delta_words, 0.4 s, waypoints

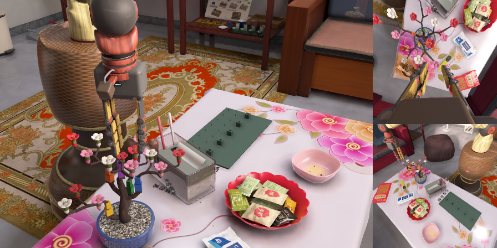R -128 463 699, 1 100 1, 99 -1 -14, 39. Base. Camera 855, -1 51 86, 100 1 0

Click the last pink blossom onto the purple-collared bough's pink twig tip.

R left 16 up 60 away 50 tipaway 0 B500500500
